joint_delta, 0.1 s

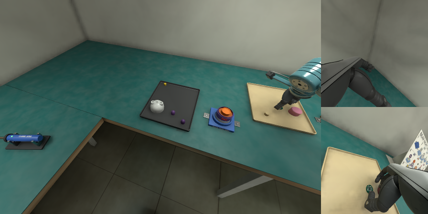R joints 90 59 -76 91 43 -90 90, 616 -451 15, 2 -3 -100, 52 -85 4, 18, tips 17 24 106, 17 70 107, 6 44 74. L joints 153 42 -84 117 74 -98 144, 531 153 431, 69 -45 -56, -57 -82 -4, 96, tips 15 12 123, 21 -106 124, 4 -106 125. Torso joints 158. Base. Camera 215 8 407, 66 7 -75, 10 -99 0

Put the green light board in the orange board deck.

R498499499500498502502501t500500500i500500500m500500500
